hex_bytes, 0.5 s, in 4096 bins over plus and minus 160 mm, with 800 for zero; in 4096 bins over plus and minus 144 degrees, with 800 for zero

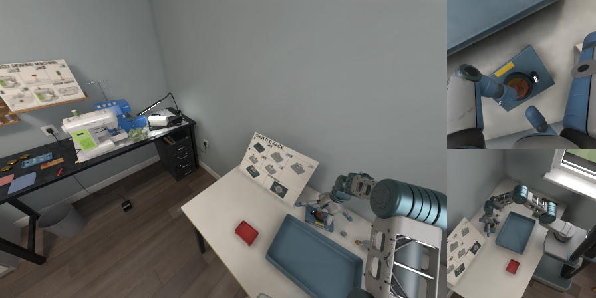R 521 759 410, 3 100 8, 32 -9 94, 26, tips 0 -22 128, 124 0 138, 0 22 127, -124 0 138. Base. Camera 1564, 0 62 78, 100 0 0

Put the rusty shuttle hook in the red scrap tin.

7FD7DE958803800800D6E800800800800800800800800800800800800800800800
